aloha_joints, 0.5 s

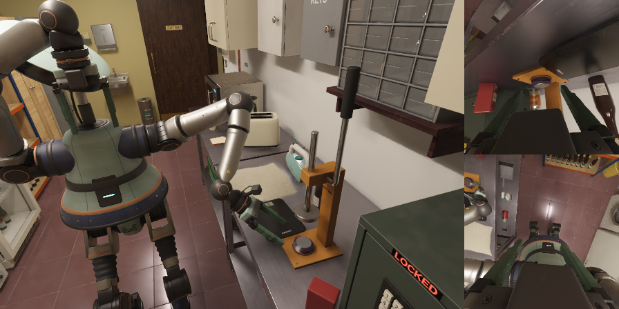R joints 158 -7 -107 55 -20 111 -115, 280 53 452, 0 0 -100, 0 -100 0, 80. L joints -42 125 8 123 38 -72 -45, 433 489 65, 46 66 -60, -82 57 -1, 80. Torso joints 246. Camera 946 169 668, -83 29 -48, 35 93 -6
[-0.734, 2.177, 0.138, 2.144, 0.664, -1.254, -0.792, 1.00, 2.766, -0.118, -1.870, 0.956, -0.348, 1.937, -2.013, 1.00, 0.246]

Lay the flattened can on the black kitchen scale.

[-0.763, 2.181, 0.149, 2.123, 0.669, -1.238, -0.788, 1.00, 2.765, -0.119, -1.870, 0.955, -0.348, 1.937, -2.013, 1.00, 0.246]
